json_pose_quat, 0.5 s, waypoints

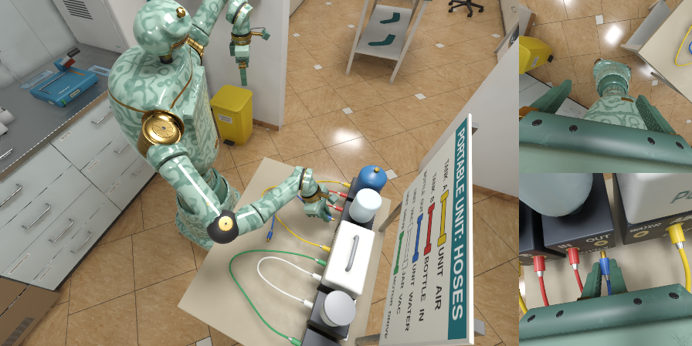R 588 -332 54, 50 -21 -84, -41 -91 -1, 15. L 291 138 336, 0 0 -100, 0 -100 0, 110. Base. Camera 380 -741 898, -4 58 -81, 100 1 -4
{"right": {"position": [0.588, -0.332, 0.054], "rotation": [0.055, 0.938, -0.200, 0.276], "gripper": 0.015}, "left": {"position": [0.291, 0.138, 0.336], "rotation": [0.000, -1.000, -0.001, 0.000], "gripper": 0.110}, "base": [0.000, 0.000, 0.000]}

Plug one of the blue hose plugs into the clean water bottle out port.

{"right": {"position": [0.603, -0.338, 0.055], "rotation": [0.056, 0.938, -0.202, 0.275], "gripper": 0.000}, "left": {"position": [0.290, 0.138, 0.336]}}
